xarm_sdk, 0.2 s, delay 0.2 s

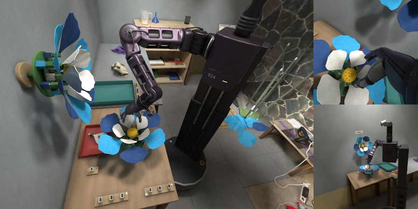R 422 -259 238, 1 1 -100, 60 -80 0, 71, tips 12 -2 104, 20 81 106, 6 81 105, -8 34 55, -18 32 50. Base. Camera 742 70 809, -61 -37 -70, -60 80 10
arm.set_servo_cartesian([422.4, -258.9, 237.9, -179.9, -0.6, 37.1])
arm.set_gripper_position(749)
arm.move_thumb(12.3, -2.3, 104.4)
arm.move_index(20.3, 81.4, 105.7)
arm.move_middle(5.6, 81.1, 105.2)
arm.move_ring(-8.4, 33.8, 55.3)
arm.move_little(-18.0, 32.5, 50.0)
base.move(0.0, 0.0, 0.0)

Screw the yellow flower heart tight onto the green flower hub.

arm.set_servo_cartesian([422.3, -259.4, 261.9, -179.9, -0.4, 39.7])
arm.set_gripper_position(850)
arm.move_thumb(13.2, -10.9, 103.3)
arm.move_index(20.3, 88.7, 104.6)
arm.move_middle(5.5, 89.9, 105.0)
arm.move_ring(-8.4, 33.8, 55.6)
arm.move_little(-17.3, 32.7, 50.5)
base.move(0.0, 0.2, 0.0)
